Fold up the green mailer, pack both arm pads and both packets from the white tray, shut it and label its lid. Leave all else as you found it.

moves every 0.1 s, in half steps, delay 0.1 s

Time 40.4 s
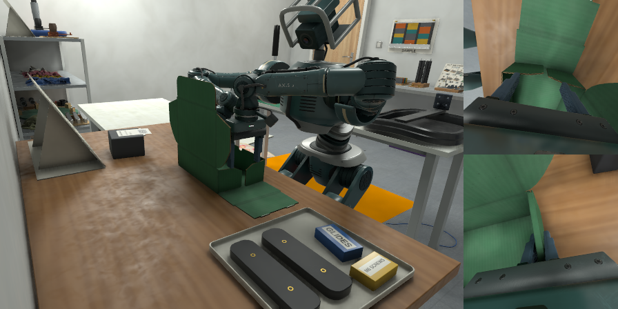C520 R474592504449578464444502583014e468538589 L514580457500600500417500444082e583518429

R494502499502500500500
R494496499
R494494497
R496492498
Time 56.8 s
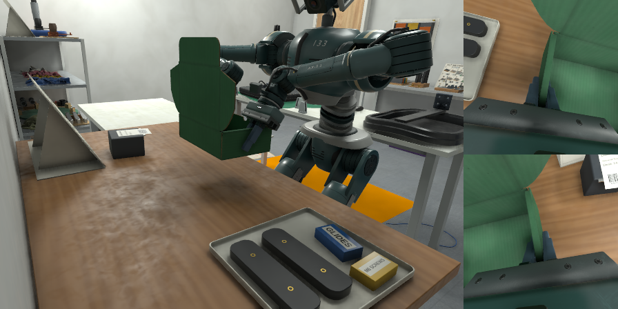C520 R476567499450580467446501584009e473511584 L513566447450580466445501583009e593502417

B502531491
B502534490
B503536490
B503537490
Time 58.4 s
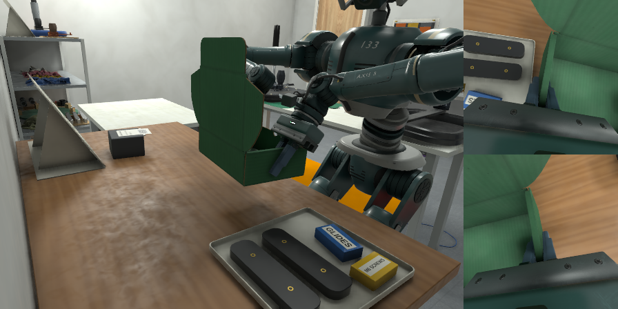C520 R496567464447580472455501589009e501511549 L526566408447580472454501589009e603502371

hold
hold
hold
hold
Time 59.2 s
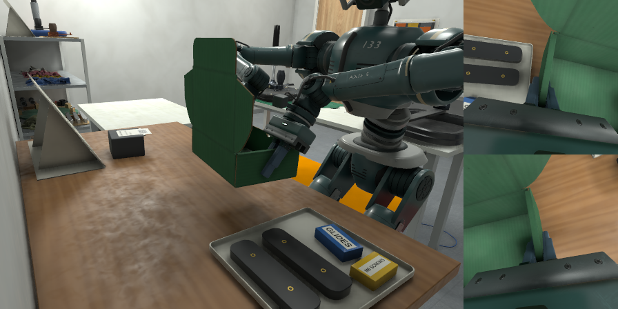C520 R489567464447580473455500589009e502511550 L519567407447580472454501589009e599503372

R443538491 L442542498e458516522
R461558494 L460560498
R482572496 L478574502
R496574496 L492576503
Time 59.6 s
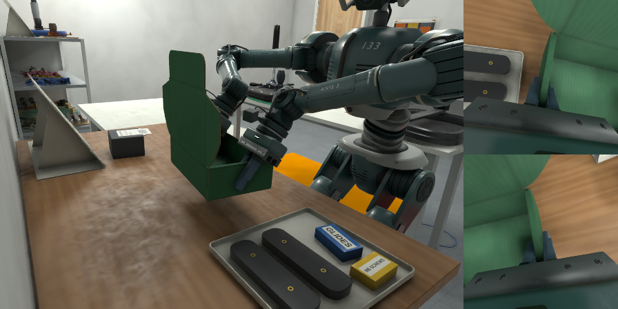C520 R475576462447580473455500589009e502515550 L506576406448580471454502589009e589507377

R502560498 L500562504
R504542498 L502544504
R504532498 L500534504e493514507
R502530498498502498524 L500532504502500500524
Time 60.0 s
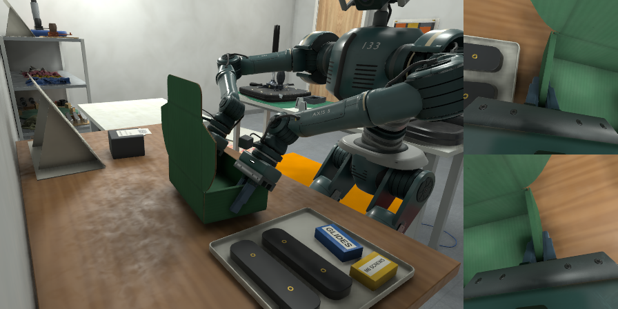C520 R474589462447580473455500589009e502522548 L505589406447580471454502589009e587515378

R502518498 L500520504
R502510502500500500500
hold
hold
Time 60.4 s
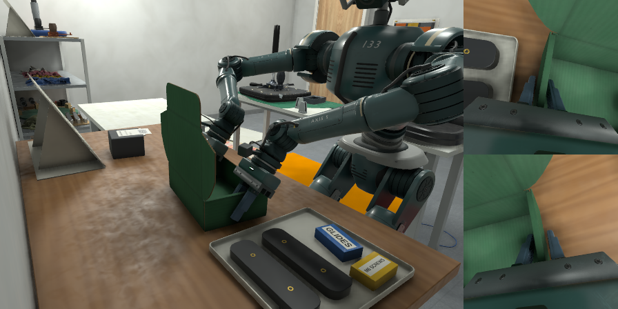C520 R474592462447580472455501589031e503523547 L505592406448580472454501589028e586517379

hold
hold
L502506500498500502500
hold
hold
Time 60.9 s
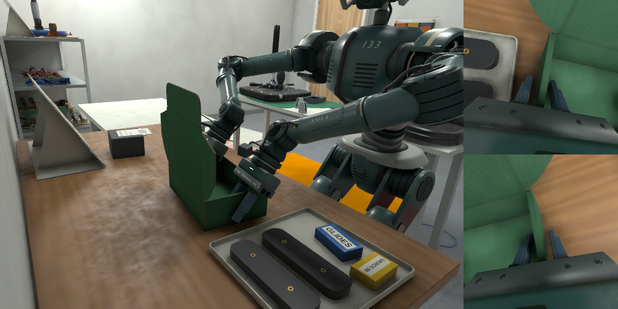C520 R475593462447580472455501589033e503523547 L505592406447580472454501589033e586517379

R507472505504500496500 L502460500
R509436507507500489500 L502416500500500500503
R509414507505502489500e497470506 L506398497500494502500e515442489
R509416509505508485500e496452504 L517416490504486500514
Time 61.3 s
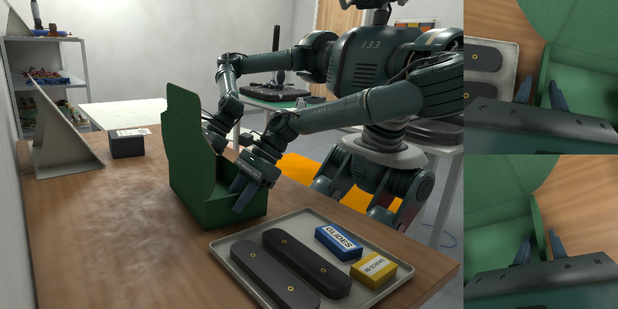C520 R475586462451583474455501589033e502519548 L505584406447580472454501589036e588512378

R504420516502526480500e496444502 L528446473516466495500
R500420520496544474500e498456500 L540474456526444494519
R500428524493554473500 L547490449527432493500
R498432524493556473500 L549496449527430491514
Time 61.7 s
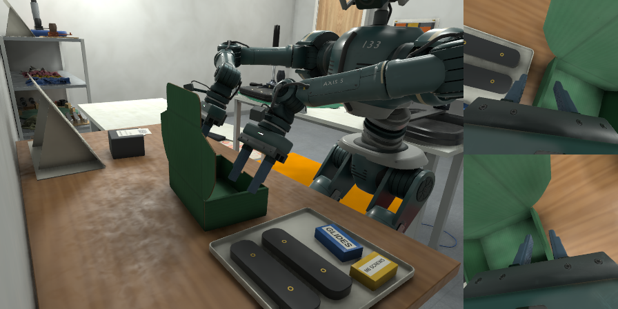C520 R477568466460590482473507596033e501510549 L511571401457585469433493574059e593505375

R500434524491556473500 L549502449529430491500
R498434522491558473500 L548504451531430491505
R492440519491558471500 L548508453529430491500
R485448511491556471500e502492496 L548510453529430491500e533504487
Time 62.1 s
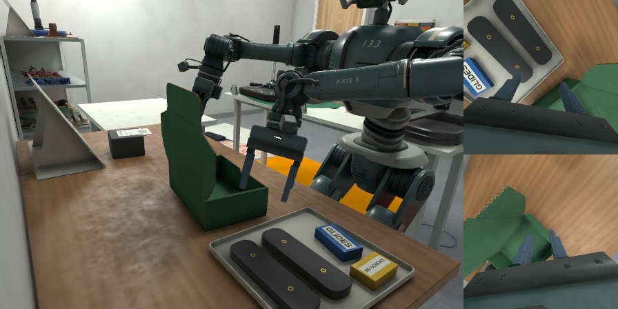C520 R477553471473596491518515597033e502504550 L522571390478594472405486527077e599507371

R474458504491554471500e500486484 L546514455529430493500e535502489
R461468496489554469504 L544516456529430493500
R449478487487554469500 L546518455529432491500
R440488482487554467500 L542516458527436491500
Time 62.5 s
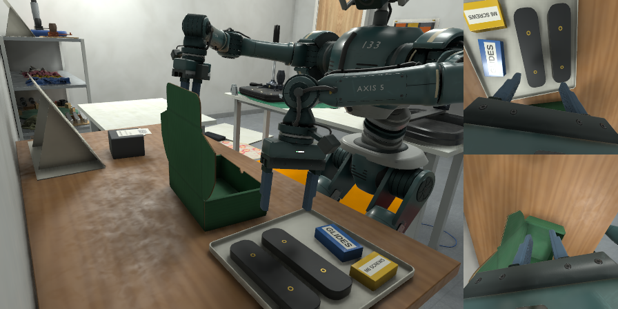C520 R471543472492599490559513580037e502502546 L533573380495599487405491471077e607508368

R436490480487552469500 L524510474518460496500
R440492482487546473500 L507504493
R461496490490530483500
R484500496495512494500
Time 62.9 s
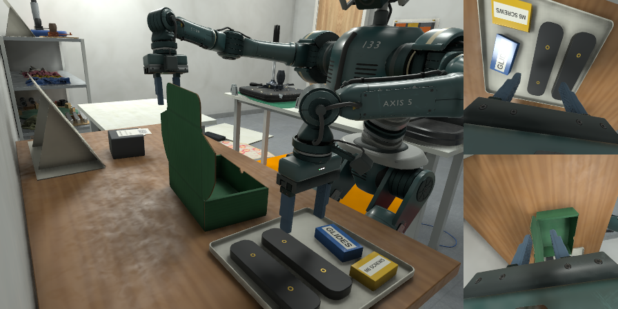C520 R459541468510597479586502550037e502502534 L538576374500600500418500443077e612511367

R494500499500504500500
R498500500 L500500500500500500500
hold
hold
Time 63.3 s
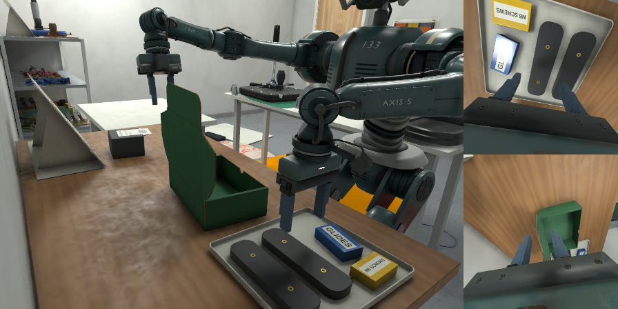C520 R457541468512597477589500545037e503502531 L538576374500600500418500443077e612511367

hold
hold
L505534491500502500500
L508568483
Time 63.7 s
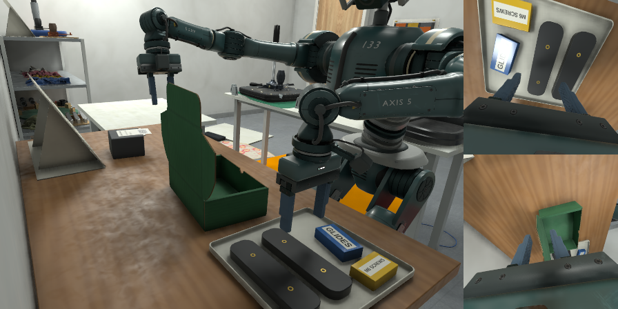C520 R456541468512597477589500545037e503502531 L538576374500600500418500443077e612511367

L509572485500502500500
L501556494
L500550500e492514503
L500544500
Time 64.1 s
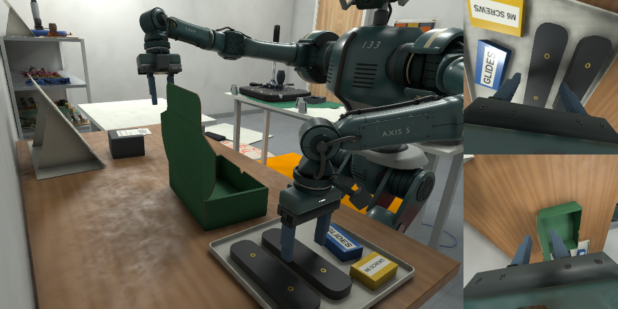C520 R456541468512597477589500545037e503502532 L540591372500600500417500444077e612517367

L500526498
hold
hold
L500500502500500500460
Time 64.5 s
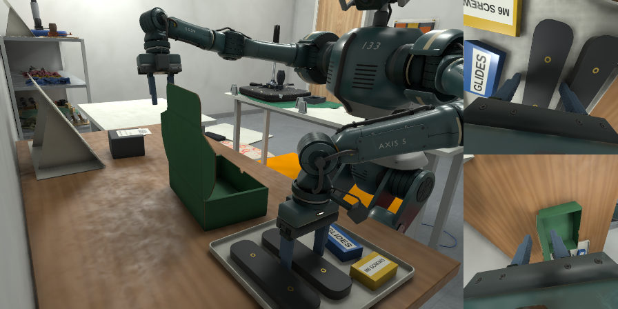C520 R456541468512597477589500545037e503502531 L540596372500600500417500444077e611518368

L500500500500500500460
L500500500500500500460
L500500500500500500460
L500500500500500500460
